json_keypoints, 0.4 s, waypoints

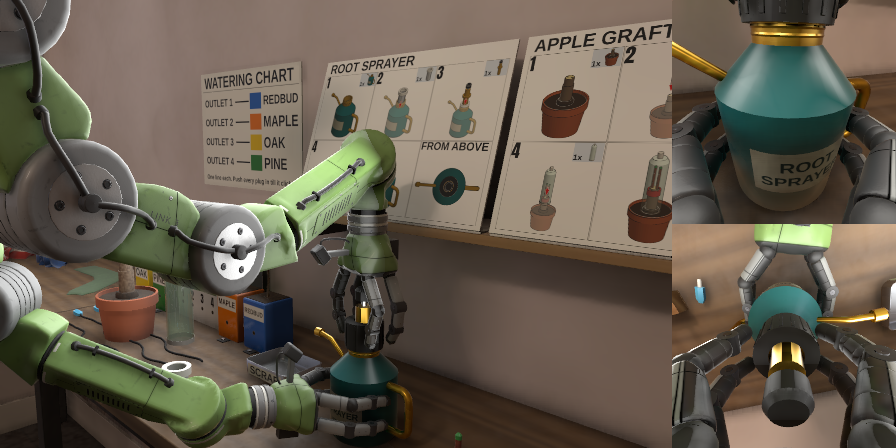R 590 -121 165, 0 0 -100, 22 98 0, 59, tips 18 -37 147, 18 38 146, -18 37 147, -18 -38 146. L 586 -118 55, 94 -32 -11, -32 -95 0, 94, tips 19 55 147, 18 -55 147, -18 -55 147, -18 55 147. Base. Camera -22 -715 455, 67 73 -15, 73 -68 0
{"right": {"points": [590.3, -121.4, 285.3, 581.4, -159.5, 165.2, 598.7, -82.4, 165.4], "thumb": [18.4, -37.4, 146.5], "index": [18.4, 37.5, 146.4], "middle": [-18.4, 37.4, 146.8], "ring": [-18.4, -37.6, 146.3]}, "left": {"points": [473.4, -78.9, 68.2, 567.9, -171.5, 55.3, 604.7, -63.5, 55.2], "thumb": [18.5, 55.1, 147.4], "index": [18.4, -55.0, 146.8], "middle": [-18.4, -54.8, 146.8], "ring": [-18.4, 54.8, 146.7]}, "base": [0.0, 0.0, 0.000]}

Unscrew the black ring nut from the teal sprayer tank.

{"right": {"points": [590.2, -121.1, 285.2, 552.9, -135.3, 165.3, 626.1, -105.8, 165.0], "thumb": [18.3, -37.2, 146.5], "index": [18.4, 38.4, 146.4], "middle": [-18.4, 37.1, 147.0], "ring": [-18.4, -37.8, 146.3]}, "left": {"points": [473.3, -79.1, 68.6, 570.2, -164.6, 55.6, 602.2, -70.8, 55.6], "thumb": [18.5, 22.1, 144.3], "index": [18.4, -0.3, 134.9], "middle": [-18.4, -0.1, 135.0], "ring": [-18.4, -0.5, 134.8]}, "base": [-0.1, -0.1, 0.000]}
